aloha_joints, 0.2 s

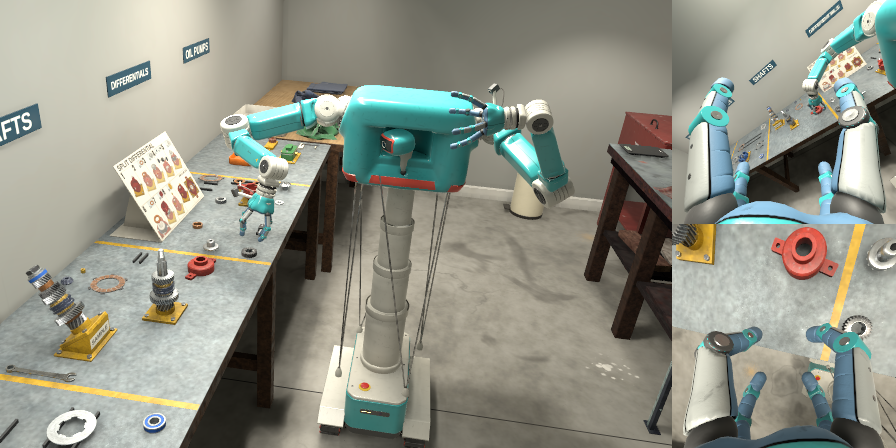R joints 24 74 -36 119 54 -88 -98, 394 -441 150, 21 -25 -95, -78 55 -31, 66, tips 0 -40 123, 40 0 123, 0 39 123, -39 0 123. L joints 54 41 -3 108 -66 71 -104, 416 116 566, 2 -99 -14, -99 -4 12, 126, tips 0 73 123, 73 0 123, 0 -73 123, -73 0 123. Torso joints 559. Base. Camera 1941 -8 957, -90 -10 -43, -14 99 6
[0.944, 0.710, -0.053, 1.888, -1.158, 1.245, -1.810, 1.00, 0.000, 0.073, 0.123, 0.073, 0.000, 0.123, 0.000, -0.073, 0.123, -0.073, 0.000, 0.123, 0.428, 1.296, -0.631, 2.082, 0.941, -1.530, -1.715, 0.52, 0.000, -0.040, 0.123, 0.040, 0.000, 0.123, 0.000, 0.039, 0.123, -0.039, 0.000, 0.123, 0.559, 0.000, 0.000, 0.000]

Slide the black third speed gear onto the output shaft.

[0.945, 0.708, -0.055, 1.880, -1.158, 1.247, -1.815, 1.00, 0.000, 0.073, 0.123, 0.073, 0.000, 0.123, 0.000, -0.073, 0.123, -0.073, 0.000, 0.123, 0.432, 1.291, -0.634, 2.075, 0.941, -1.531, -1.719, 0.52, 0.000, -0.039, 0.124, 0.040, 0.000, 0.123, 0.000, 0.039, 0.124, -0.039, 0.000, 0.123, 0.559, -0.049, 0.000, 0.000]
